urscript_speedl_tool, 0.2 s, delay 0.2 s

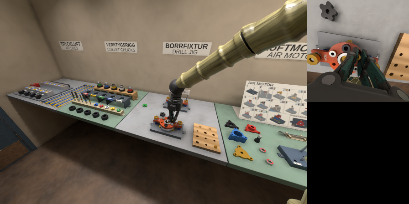R 133 455 545, 1 100 0, 88 -1 -47, 10. Base. Head -2 31. Camera 536, 0 51 86, 100 0 0

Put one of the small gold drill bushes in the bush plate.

speedl(in_tool([0.000, 0.000, -0.010, 0.04, -0.01, 0.00]), a=5)
rq_move(209)
set_base([0.000, 0.000, 0.00])
set_head([0.00, 0.00])
